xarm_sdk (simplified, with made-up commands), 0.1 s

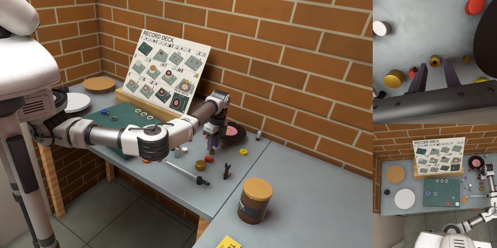R 789 -253 41, -1 -1 -100, 99 11 -1, 32. Base. Camera 35 -829 719, 60 60 -52, 74 -67 8
arm.set_servo_cartesian([788.8, -252.8, 41.2, -179.4, 0.4, 96.3])
arm.set_gripper_position(251)
base.move(0.0, 0.0, 0.0)

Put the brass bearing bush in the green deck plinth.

arm.set_servo_cartesian([789.0, -252.7, 25.5, -179.5, 0.4, 96.3])
base.move(-0.1, -0.1, 0.0)
